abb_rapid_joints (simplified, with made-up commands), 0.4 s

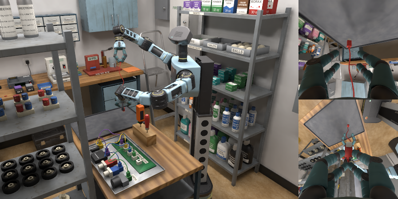R joints 122 26 -87 66 -52 97 51, 496 -60 448, 0 42 -91, -100 0 0, 12, tips 19 -13 131, 19 14 131, -19 4 132, -19 -6 132. L joints 82 47 -89 97 -60 53 35, 493 47 157, -1 -72 -69, 100 -1 0, 43, tips 18 30 131, 19 -29 131, -19 -29 131, -19 29 131. Torso joints 738. Base. Camera 432 1649 884, -7 -91 -40, -100 9 -2
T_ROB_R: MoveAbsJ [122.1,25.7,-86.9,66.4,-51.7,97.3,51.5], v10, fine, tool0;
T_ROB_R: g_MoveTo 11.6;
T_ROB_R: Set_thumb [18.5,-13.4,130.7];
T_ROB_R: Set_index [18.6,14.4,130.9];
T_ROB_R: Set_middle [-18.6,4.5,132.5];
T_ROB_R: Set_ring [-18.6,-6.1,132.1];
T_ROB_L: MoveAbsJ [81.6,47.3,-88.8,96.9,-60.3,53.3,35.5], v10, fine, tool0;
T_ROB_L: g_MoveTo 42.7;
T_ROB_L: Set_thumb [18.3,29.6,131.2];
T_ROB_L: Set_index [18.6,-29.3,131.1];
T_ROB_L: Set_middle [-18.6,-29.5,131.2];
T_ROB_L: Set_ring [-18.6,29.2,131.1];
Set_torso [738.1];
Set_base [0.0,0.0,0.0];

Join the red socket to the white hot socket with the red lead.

T_ROB_R: g_MoveTo 0.0;
T_ROB_R: Set_thumb [18.5,-2.4,127.0];
T_ROB_R: Set_index [18.6,-2.7,124.0];
T_ROB_R: Set_middle [-18.6,-15.5,121.8];
T_ROB_R: Set_ring [-18.6,12.5,122.7];
T_ROB_L: MoveAbsJ [83.4,39.3,-91.8,91.7,-64.5,56.9,36.1], v80, fine, tool0;
T_ROB_L: g_MoveTo 39.6;
T_ROB_L: Set_thumb [18.3,27.6,130.9];
T_ROB_L: Set_index [18.6,-28.8,130.8];
T_ROB_L: Set_middle [-18.6,-28.8,130.9];
T_ROB_L: Set_ring [-18.6,28.7,130.8];
Set_base [0.0,0.1,0.0];
